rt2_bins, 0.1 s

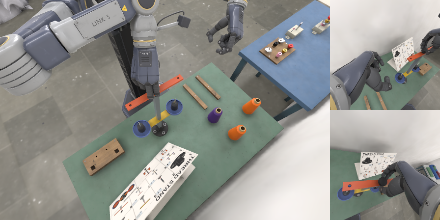R 413 -146 450, 0 1 -100, 80 -61 -1, 28, tips 14 25 125, 24 68 125, 7 67 126, -9 40 58, -22 41 52. L 415 107 463, -16 -60 -79, -96 27 0, 23, tips 17 -20 107, 17 -73 108, 6 -44 74, -10 -40 66, -21 -39 60. Base. Camera 657 -281 900, -33 23 -92, 61 79 -1

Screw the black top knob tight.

0 128 128 128 128 128 128 162 128 126 128 128 130 128 128 130 128 128 128 128 128 128 129 128 128 128 128 128 128 194 128 128 128 128 128 128 128 128 128 128 128 128 128 128 128 128 128 128
